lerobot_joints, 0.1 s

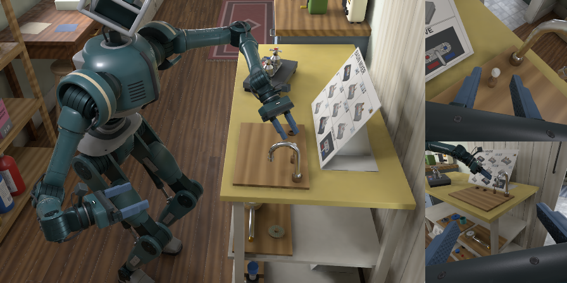R joints -14 35 51 105 124 -93 105, 333 -399 182, 52 85 -7, 84 -50 22, 110. L joints 89 44 -99 101 -127 38 45, 602 114 118, 67 -39 -63, -51 -86 -1, 42. Torso joints 336. Base. Camera 899 -1010 952, -37 71 -60, 90 44 -5
{"right_j1.pos": -14.0, "right_j2.pos": 34.7, "right_j3.pos": 51.3, "right_j4.pos": 104.8, "right_j5.pos": 124.4, "right_j6.pos": -92.8, "right_j7.pos": 105.1, "right_grip.pos": 100, "left_j1.pos": 88.6, "left_j2.pos": 44.4, "left_j3.pos": -99.1, "left_j4.pos": 101.2, "left_j5.pos": -127.5, "left_j6.pos": 38.2, "left_j7.pos": 45.4, "left_grip.pos": 38, "t1.pos": 335.6, "forward.pos": 0.0, "left.pos": 0.0, "turn_left.pos": 0.0}

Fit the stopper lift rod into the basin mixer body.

{"right_j1.pos": -14.0, "right_j2.pos": 34.7, "right_j3.pos": 51.3, "right_j4.pos": 104.7, "right_j5.pos": 124.3, "right_j6.pos": -92.8, "right_j7.pos": 105.1, "right_grip.pos": 100, "left_j1.pos": 87.6, "left_j2.pos": 43.0, "left_j3.pos": -99.1, "left_j4.pos": 99.3, "left_j5.pos": -128.2, "left_j6.pos": 37.6, "left_j7.pos": 45.5, "left_grip.pos": 38, "t1.pos": 335.6, "forward.pos": 0.0, "left.pos": 0.0, "turn_left.pos": 0.0}
